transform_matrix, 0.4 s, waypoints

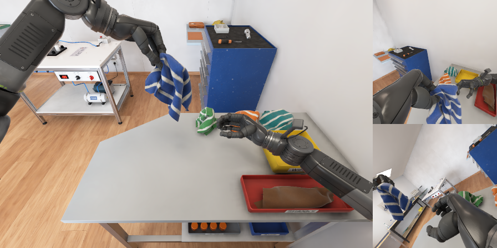R 492 -118 196, -8 99 -7, 99 8 9, 36, tips 15 21 124, 21 72 125, 4 72 125, -13 73 121, -28 74 109. L 535 62 394, -21 -50 -84, -81 57 -13, 0, tips 12 -38 125, 20 -50 126, 3 -51 127, -13 -47 122, -28 -49 109. Base. Head 0 40. Camera 104 -1 573, 73 0 -68, 0 -100 0
right matrix: -0.091 0.993 -0.078 0.492 0.061 0.084 0.995 -0.118 0.994 0.085 -0.068 0.196; gripper: 0.036; thumb: 0.015 0.021 0.124; index: 0.021 0.072 0.125; middle: 0.004 0.072 0.125; ring: -0.013 0.073 0.121; little: -0.028 0.074 0.109
left matrix: -0.545 -0.811 -0.213 0.535 -0.654 0.570 -0.497 0.062 0.524 -0.132 -0.841 0.394; gripper: 0.000; thumb: 0.012 -0.038 0.125; index: 0.020 -0.050 0.126; middle: 0.003 -0.051 0.127; ring: -0.013 -0.047 0.122; little: -0.028 -0.049 0.109
base: 0.000 0.000 0.000
head: 0.001 0.697

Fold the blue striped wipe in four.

right matrix: -0.037 0.998 -0.051 0.487 -0.196 0.043 0.980 -0.078 0.980 0.046 0.194 0.221; little: -0.028 0.075 0.109
left matrix: -0.621 -0.737 -0.266 0.542 -0.585 0.662 -0.468 0.058 0.521 -0.136 -0.843 0.405; thumb: 0.017 -0.064 0.115; index: 0.019 -0.036 0.120; middle: 0.005 -0.041 0.123
